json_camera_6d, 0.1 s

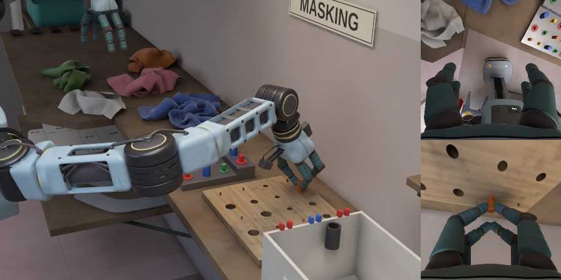R 211 83 1352, 35 72 60, -60 -32 74, 6, tips 19 -10 130, 19 12 131, -19 5 128, -19 -6 128. L -278 -256 1583, 0 92 40, 67 30 -68, 112, tips 19 66 131, 19 -66 131, -19 -66 131, -19 66 131. Base. Camera 667, 0 -92 -40
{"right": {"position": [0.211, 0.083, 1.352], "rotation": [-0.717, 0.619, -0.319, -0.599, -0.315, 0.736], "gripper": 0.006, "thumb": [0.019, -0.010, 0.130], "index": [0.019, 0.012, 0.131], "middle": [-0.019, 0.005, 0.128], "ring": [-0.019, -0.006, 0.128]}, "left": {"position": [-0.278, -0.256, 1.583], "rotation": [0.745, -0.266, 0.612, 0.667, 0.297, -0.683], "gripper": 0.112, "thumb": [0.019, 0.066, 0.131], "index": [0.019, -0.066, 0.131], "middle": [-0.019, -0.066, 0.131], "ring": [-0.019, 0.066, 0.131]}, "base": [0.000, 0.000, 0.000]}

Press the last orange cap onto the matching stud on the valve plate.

{"right": {"position": [0.211, 0.083, 1.353], "rotation": [-0.717, 0.620, -0.320, -0.601, -0.315, 0.735], "gripper": 0.000, "thumb": [0.019, 0.003, 0.123], "index": [0.019, -0.009, 0.119], "middle": [-0.019, -0.008, 0.120], "ring": [-0.019, 0.007, 0.120]}, "left": {"position": [-0.278, -0.256, 1.584], "rotation": [0.745, -0.266, 0.612, 0.667, 0.296, -0.683], "gripper": 0.112, "thumb": [0.019, 0.066, 0.131], "index": [0.019, -0.066, 0.131], "middle": [-0.019, -0.066, 0.131], "ring": [-0.019, 0.066, 0.131]}, "base": [0.000, 0.000, -0.001]}
